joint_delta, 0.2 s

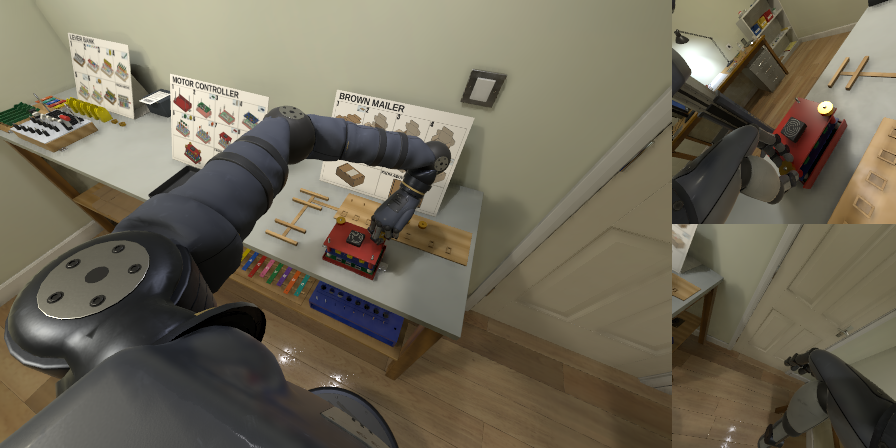R joints -8 64 54 127 79 -105 16, 358 -451 332, 0 0 -100, 100 0 0, 96, tips 15 -12 123, 21 106 124, 4 106 125, -13 107 122, -28 104 102. L joints 84 27 -103 70 108 -103 -149, 505 206 91, 3 -1 -100, 98 -21 3, 13, tips 21 -34 123, 24 -61 125, 5 -63 125, -10 -43 56, -22 -42 50. Torso joints 737. Base. Head 38 50. Camera 111 49 624, 50 39 -77, 62 -78 0

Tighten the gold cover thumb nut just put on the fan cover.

R500499501500500499499500 L501498499505499499501487t500501500i500499500m500499500r499501500l501501501 B500500500 E499500
